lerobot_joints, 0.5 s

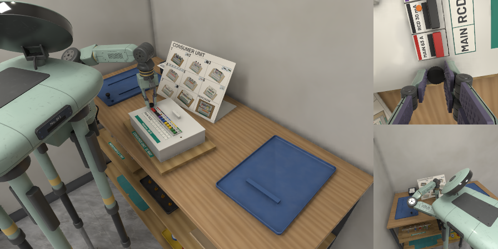R joints -43 108 64 127 60 99 46, 524 -143 120, 0 0 -100, -70 72 0, 23. Torso joints 568. Base. Camera -383 -712 829, 71 31 -63, 37 -93 -4
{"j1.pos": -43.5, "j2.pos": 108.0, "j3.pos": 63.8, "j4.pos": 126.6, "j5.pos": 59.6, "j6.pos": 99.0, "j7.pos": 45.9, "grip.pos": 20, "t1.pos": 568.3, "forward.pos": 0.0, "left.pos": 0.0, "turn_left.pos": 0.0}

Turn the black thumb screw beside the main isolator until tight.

{"j1.pos": -42.1, "j2.pos": 105.3, "j3.pos": 62.8, "j4.pos": 126.8, "j5.pos": 61.1, "j6.pos": 101.4, "j7.pos": 100.0, "grip.pos": 13, "t1.pos": 569.2, "forward.pos": 0.0, "left.pos": -0.1, "turn_left.pos": 0.0}
